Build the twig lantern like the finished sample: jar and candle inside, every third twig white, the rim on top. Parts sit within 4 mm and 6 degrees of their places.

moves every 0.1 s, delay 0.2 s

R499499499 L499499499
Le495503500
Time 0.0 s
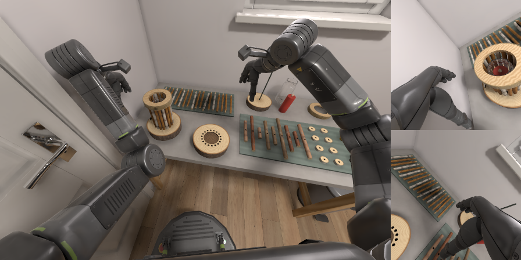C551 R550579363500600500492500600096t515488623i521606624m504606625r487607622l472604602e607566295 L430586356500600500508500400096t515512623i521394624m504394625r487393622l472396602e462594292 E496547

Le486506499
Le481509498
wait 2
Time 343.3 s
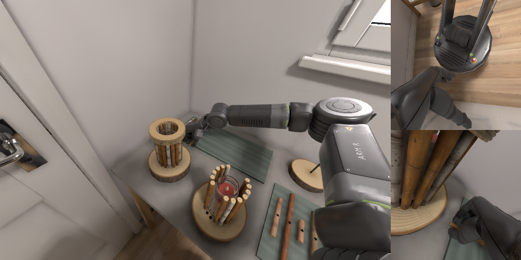C540 R501617360500600500417500555007t515531624i515562625m507544574r490540566l478539559e590545317 L425657232452588496412452502096t515512623i521394624m504394625r487393622l472396602e384596175 E476532

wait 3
Rt500503500i500497500
hold
Rt500503500i500497500
Rt500503500i501496500
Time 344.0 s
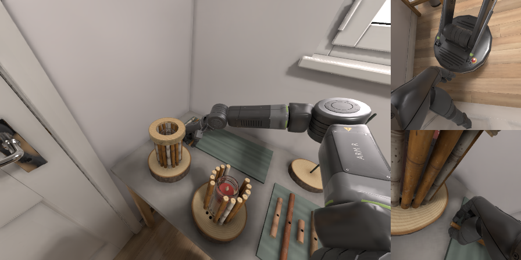C540 R501617360500600500417500555004t515533624i516560625m507544574r490540566l478539559e590545317 L425657232452588496412452502096t515512623i521394624m504394625r487393622l472396602e384596175 E476532

Rt500503500
Rt500501500i500499500
R501497500m500500499r500500499l501500499
R502494500501499499500
R503490500502499499500t500503499i500497499m500500498r500500498
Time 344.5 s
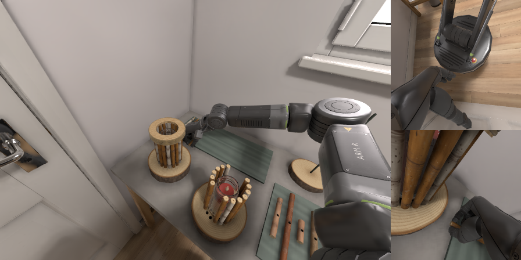C540 R501617360500600500417500555002t515534624i516559626m507544574r490540566l478539559e590545317 L425657232452588496412452502096t515512623i521394624m504394625r487393622l472396602e384596175 E476532

R504485500503498498500l500500499
R505481501504498498500
R506479502504498497500
R506480503505498497500
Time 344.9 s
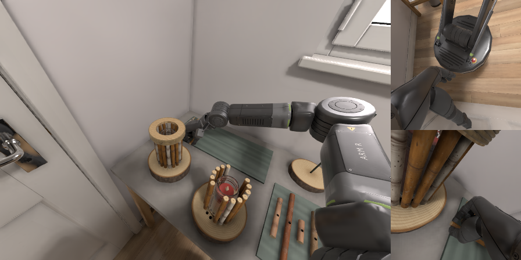C540 R502613361502600503416500554002t515535624i516559625m507544572r491540564l479539558e591543316 L425657232452588496412452502096t515512623i521394624m504394625r487393622l472396602e384596175 E476532

R506480504505498497500e502490497
R507482505505498497500
R507482505506498496500
R506484505507498496500
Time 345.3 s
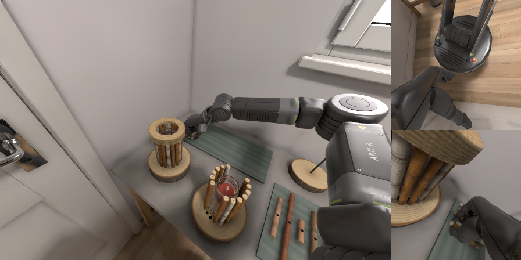C540 R505605363506599510414500551002t515535624i516559625m507544572r491540564l479539558e593540314 L425657232452588496412452502096t515512623i521394624m504394625r487393622l472396602e384596175 E476532

R506484505507498496500
R506485505507498496500
R507486505508498496500
R506487506508498495500
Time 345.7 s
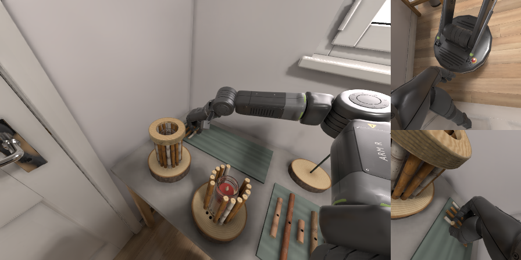C540 R508599365511598519413500549002t515535624i516559625m507544572r491540564l479539558e594538313 L425657232452588496412452502096t515512623i521394624m504394625r487393622l472396602e384596175 E476532

R506488506509498495500
R505489506509499495500
R506489505510499495500
R506490505510499495500
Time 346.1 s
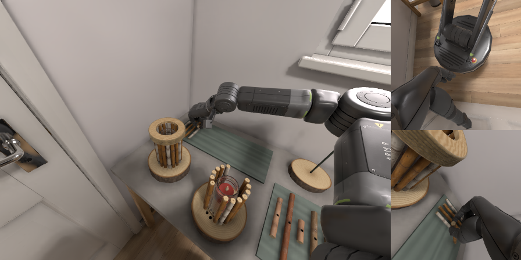C540 R510594368516594531411500546002t515535624i516559625m507544572r491540564l479539558e595536312 L425657232452588496412452502096t515512623i521394624m504394625r487393622l472396602e384596175 E476532

R505491505510499495500
R504492505511499495500e499495499
R504493505511499494500
R504494504512498494500
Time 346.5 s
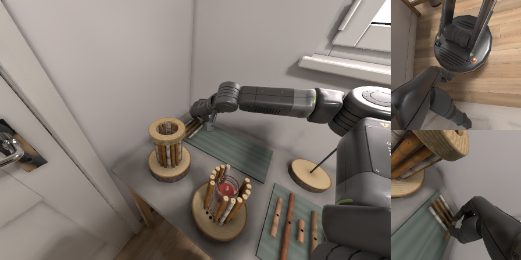C540 R512590371522588543411500545002t515535624i516559625m507544572r491540564l479539558e596535312 L425657232452588496412452502096t515512623i521394624m504394625r487393622l472396602e384596175 E476532

R504495504512499494500
R504496504513499494500
R504496504513499493500
R503497502510499495500
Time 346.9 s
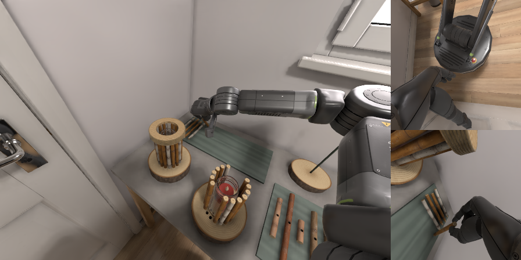C540 R514588374528577557410500544002t515535624i516559625m507544572r491540564l479539558e596535312 L425657232452588496412452502096t515512623i521394624m504394625r487393622l472396602e384596175 E476532

R501498501505500497500
hold
hold
hold
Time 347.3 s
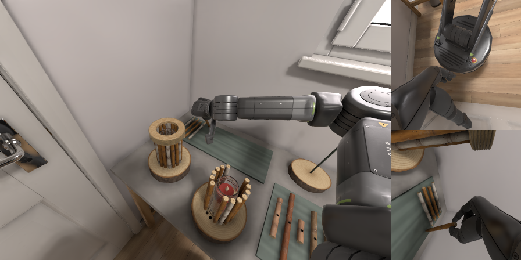C540 R515587375531568566410500543002t515535624i516559625m507544572r491540564l479539558e595536312 L425657232452588496412452502096t515512623i521394624m504394625r487393622l472396602e384596175 E476532

Rt501504499i500496499
R501497498500499500500t501508498i501492498m500500498r499500498l500500499
R504490494496495501500t502512496i502489496m500500497r500500497l500500498
R506481489492491501500i502489496m500500497
R506475484490489502500m500500497r500500497l501501498
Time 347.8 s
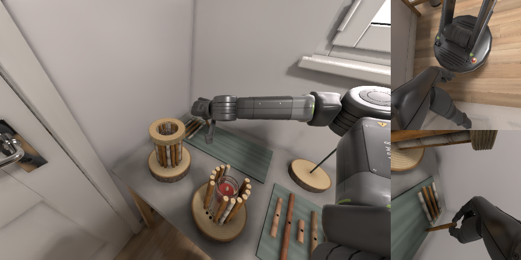C540 R515587375531569566409501542001t515535624i516558625m507544571r490540563l479539557e597535311 L425657232452588496412452502096t515512623i521394624m504394625r487393622l472396602e384596175 E476532

R504474478489488502500t501511497m500500497r500500497l501501498
R502475469489488502500m500500497l501501498e516493484
R501476463489488501500m500500497r500501497l500500498e515495485
R499477459489488501500e512496487
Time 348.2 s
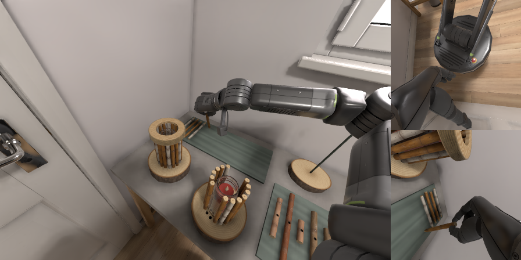C540 R517578368520578560404503528000t515536624i516558625m507544567r490540560l479540554e604533305 L425657232452588496412452502096t515512623i521394624m504394625r487393622l472396602e384596175 E476532

R498478458489488501500m500500497l500500498e511498489
R498480458488488501500e508498491
R497480459488488501500m500501498r499501499l500501499
R496481460488488501500
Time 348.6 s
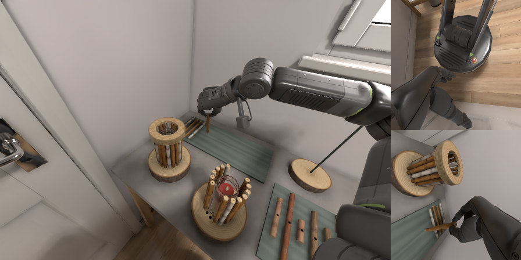C540 R516569351509586550401504510000t515536624i516558625m507544564r490541557l479540552e609532300 L425657232452588496412452502096t515512623i521394624m504394625r487393622l472396602e384596175 E476532

R496481461489488501500
R495482461489488501500r500501499l500501499
R494483461488488501500
R494484462488489501500
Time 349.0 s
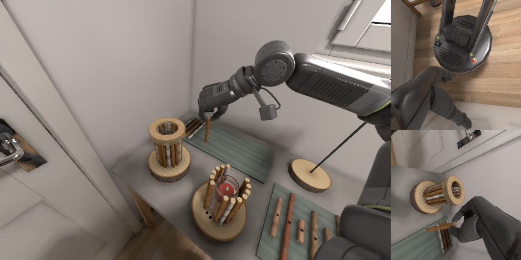C540 R514562335500593537400503493001t515536624i516558625m507545563r490542557l478541552e610531298 L425657232452588496412452502096t515512623i521394624m504394625r487393622l472396602e384596175 E476532

R493487462489488501500e497493500
R492492461490487501500e496494501
R491498460491486501500e497497502
R492506458494484500500e497500503
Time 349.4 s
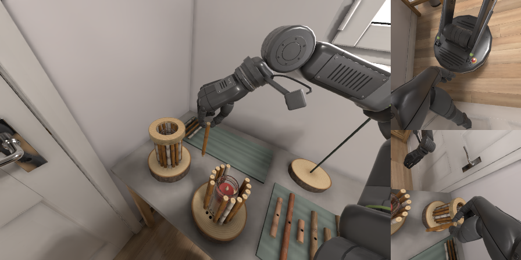C540 R512557321494597524402499478001t515536624i516558625m507545563r490543556l478542551e609530298 L425657232452588496412452502096t515512623i521394624m504394625r487393622l472396602e384596175 E476532

R491511456498482500500e496499504
R492516456499480500500e494499505
R493519456500480500500
R499520457500480500500
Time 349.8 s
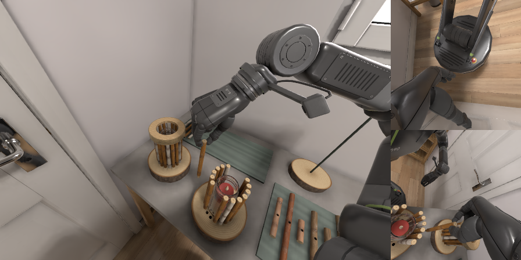C540 R508558304490598515409497458001t515536624i516558625m507545563r490543556l478542551e608529299 L425657232452588496412452502096t515512623i521394624m504394625r487393622l472396602e384596175 E476532

R507517459500480500500
R519514462499480500500
R528510467499480500500
R529506475499480500500e514513490
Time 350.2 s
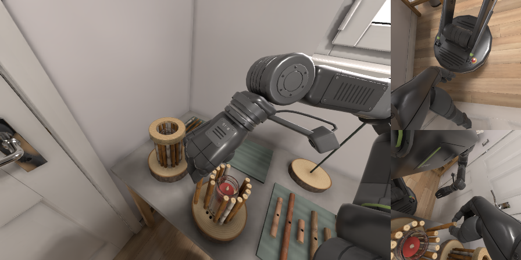C540 R509566284486598511427497432000t515536624i516558625m507545563r490543556l478542551e608531301 L425657232452588496412452502096t515512623i521394624m504394625r487393622l472396602e384596175 E476532

R524504482499481500500e510508492
R513502491499488500500
R505500497500495500500
hold
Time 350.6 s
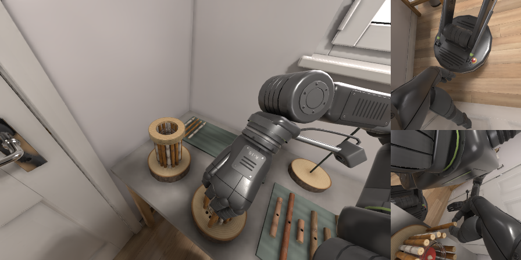C540 R519569274483598506448496415000t515536624i516558625m507545563r490543556l478542551e612535297 L425657232452588496412452502096t515512623i521394624m504394625r487393622l472396602e384596175 E476532

R500499501500500499500
hold
hold
hold
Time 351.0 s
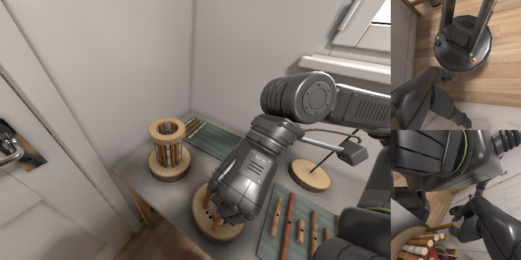C540 R520569274483598506449497414000t515536624i516558625m507545563r490543556l478542551e612535298 L425657232452588496412452502096t515512623i521394624m504394625r487393622l472396602e384596175 E476532

R499500500
R499501500
hold
R500500501
hold
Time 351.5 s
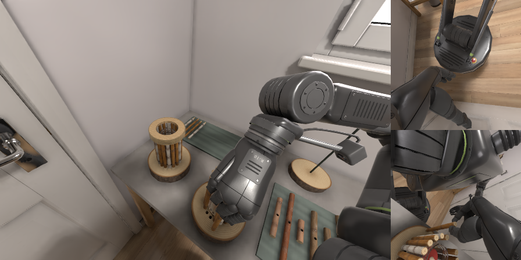C540 R519570274484598506449497414000t515536624i516558625m507545563r490543556l478542551e612535298 L425657232452588496412452502096t515512623i521394624m504394625r487393622l472396602e384596175 E476532

hold
hold
R496500507
R492501513499500500500
R492501517
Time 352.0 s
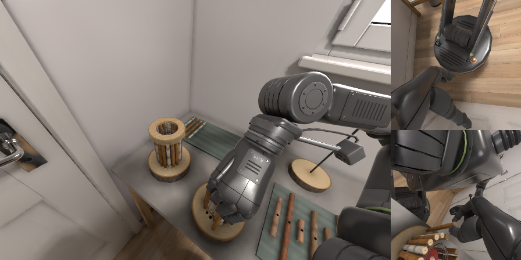C540 R519570274484598506449497414000t515536624i516558625m507545563r490543556l478542551e612535298 L425657232452588496412452502096t515512623i521394624m504394625r487393622l472396602e384596175 E476532

R496501517
R502500514
R506500510
hold
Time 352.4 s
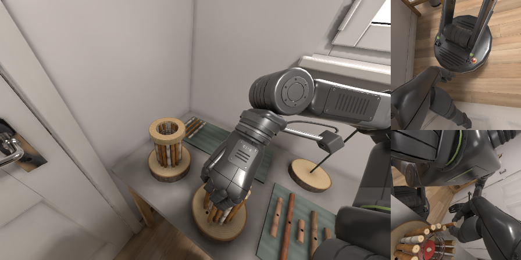C540 R517570280484599505449496414001t515536624i516558625m507545563r490543556l478542551e610535300 L425657232452588496412452502096t515512623i521394624m504394625r487393622l472396602e384596175 E476532

hold
hold
R500500500
R501501500
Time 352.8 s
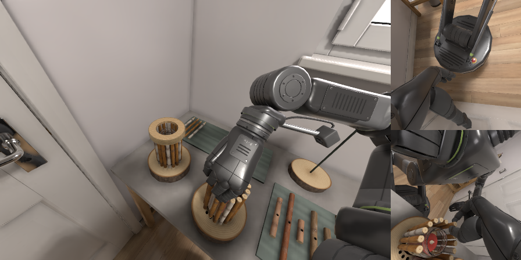C540 R518570283483598505449496414000t515536624i516558625m507545563r490543556l478542551e611536299 L425657232452588496412452502096t515512623i521394624m504394625r487393622l472396602e384596175 E476532

R501502500
R500502500
R500503500
R500503500
R500502500
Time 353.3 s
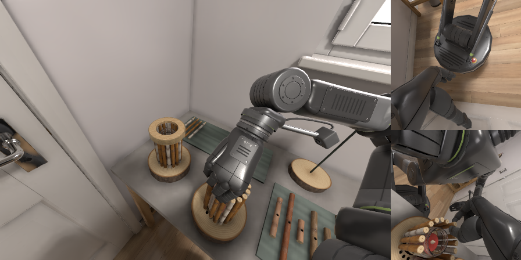C540 R518571283483598505449496414000t515536624i516558625m507545563r490543556l478542551e611537299 L425657232452588496412452502096t515512623i521394624m504394625r487393622l472396602e384596175 E476532

hold
hold
R500502500
R500505500
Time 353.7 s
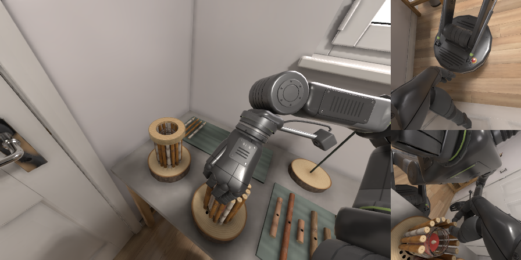C540 R518572283484598505449496414000t515536624i516558625m507545563r490543556l478542551e611537299 L425657232452588496412452502096t515512623i521394624m504394625r487393622l472396602e384596175 E476532

R500505500
R500503500t502508498i501492498
Rt500503499i500497499
Rt500499500i500501500
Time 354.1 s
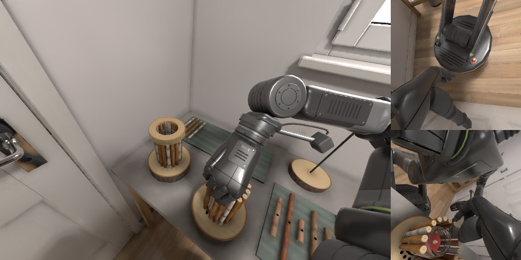C540 R519574283484598505449496414001t515536624i516558625m507545563r490543556l478542551e611538299 L425657232452588496412452502096t515512623i521394624m504394625r487393622l472396602e384596175 E476532

hold
Rt500498500i500502500
Rt500498500i500502500
Rt500498500
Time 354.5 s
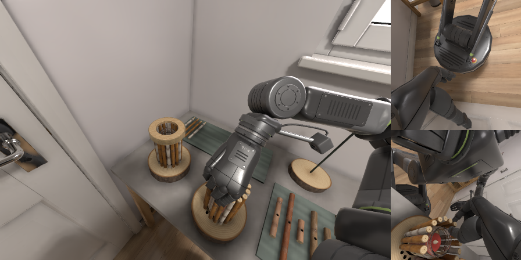C540 R519574283484598505449496414003t515534624i516559625m507545563r490543556l478542551e611538299 L425657232452588496412452502096t515512623i521394624m504394625r487393622l472396602e384596175 E476532

Rm500500502r500499502l500499501
R500498500t500499500m500499505r500499504l500498504
R500490500i500501500m500497506l501497504
R500481500i499501500m499499507r500499506l501499505
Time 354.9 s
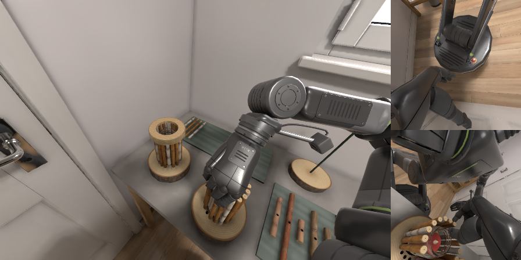C540 R519574283483598505449496414006t515532624i516561626m507545565r490542557l478541552e611538299 L425657232452588496412452502096t515512623i521394624m504394625r487393622l472396602e384596175 E476532

R500475500e497488499
R500476500m500501504r500500504l500500503
R499484500m500500502r500500502
Rm500500502r500500502l500500502
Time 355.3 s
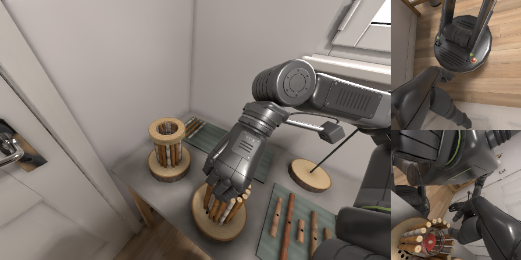C540 R519567283483598505449496414006t515532624i515562626m506543571r490541563l478540557e611536299 L425657232452588496412452502096t515512623i521394624m504394625r487393622l472396602e384596175 E476532

Rm500500502
Rl501500501
Rr500499501
hold
Re498509505
Re496514508
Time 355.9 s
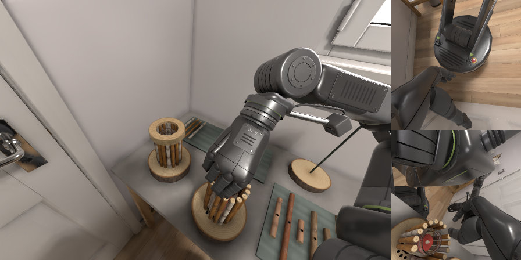C540 R518565283484598505449496414006t515532624i515562626m507543574r490541565l479539559e610534299 L425657232452588496412452502096t515512623i521394624m504394625r487393622l472396602e384596175 E476532

Re497517509
Re496516509
Re495515509
Re494516509 Le500501499
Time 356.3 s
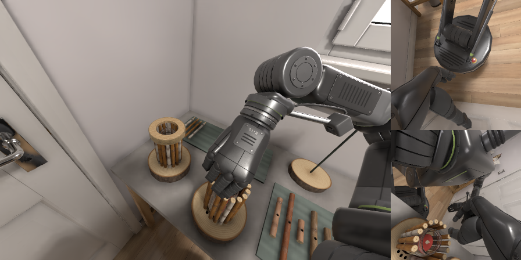C540 R518564283483598505449496414006t515532624i515562626m507543574r490540566l479539559e609540302 L425657232452588496412452502096t515512623i521394624m504394625r487393622l472396602e384596175 E476532

Re494516508
Re492517509
Re492517509
Re492518509
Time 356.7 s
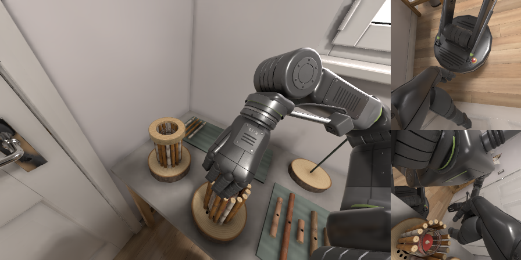C540 R518565283483598505449496414006t515532624i515562626m507543574r490540566l479539559e607545305 L425657232452588496412452502096t515512623i521394624m504394625r487393622l472396602e384596175 E476532

R500499500e491519509
Re487520510
Re488519509
hold
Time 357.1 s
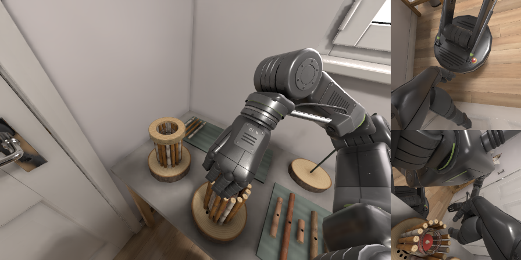C540 R518564283483598505449496414006t515532624i515562626m507543574r490540566l479539559e604552308 L425657232452588496412452502096t515512623i521394624m504394625r487393622l472396602e384596175 E476532

hold
hold
R499499508498507499500
R497499518496515498500
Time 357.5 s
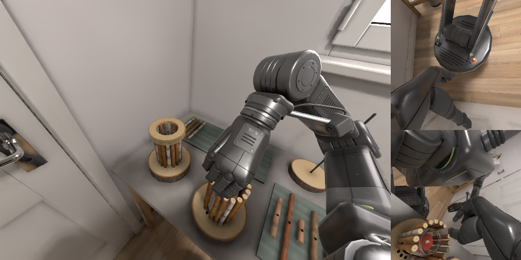C540 R518564283484598505449496414006t515532624i515562626m507543574r490540566l479539559e601557311 L425657232452588496412452502096t515512623i521394624m504394625r487393622l472396602e384596175 E476532

R495499527495519498500
R495500532495519498500
R494500535495519498500
R494500537495520498500
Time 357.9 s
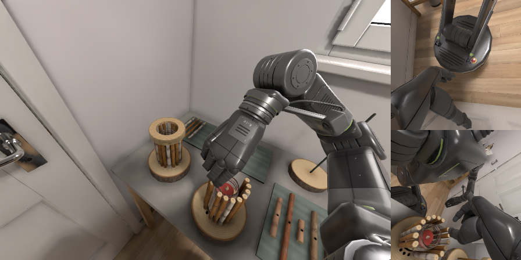C540 R517564289486599503436494424006t515532624i515562626m507543574r490540566l479539559e603557309 L425657232452588496412452502096t515512623i521394624m504394625r487393622l472396602e384596175 E476532

R494499537496520499500
R494499537496519499500
R494499537496519498500
R493499537496519498500
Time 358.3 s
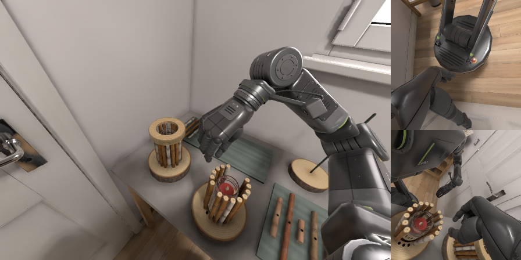C540 R515565305489599499416490447006t515532624i515562626m507543574r490540566l479539559e603558309 L425657232452588496412452502096t515512623i521394624m504394625r487393622l472396602e384596175 E476532

R493499536496519498500e497496503
R494499536496519498500
R495499537496519498500
R494499537496519499500
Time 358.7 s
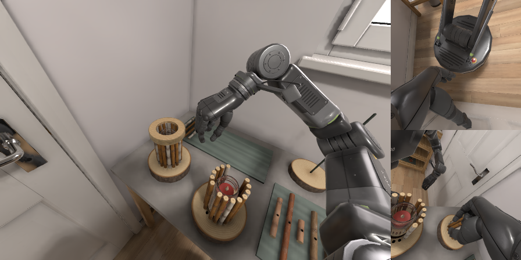C540 R512565320491600495405490472006t515532624i515562626m507543574r490540566l479539559e601556310 L425657232452588496412452502096t515512623i521394624m504394625r487393622l472396602e384596175 E476532

R494499537496519499500
R494499536496519498500
R494500537496520498500
R494499536496520498500
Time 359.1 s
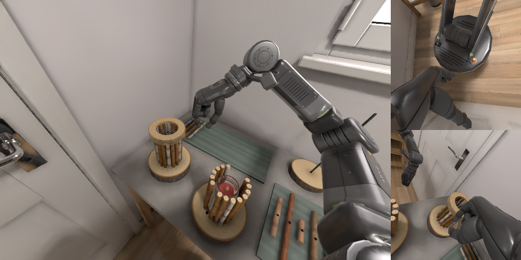C540 R510564335492599491400491498006t515532624i515562626m507543574r490540566l479539559e597556313 L425657232452588496412452502096t515512623i521394624m504394625r487393622l472396602e384596175 E476532

R494499537496519499500
R494500536496519498500
R494502536496519498500e487494507
R495505535496519498500e488494506
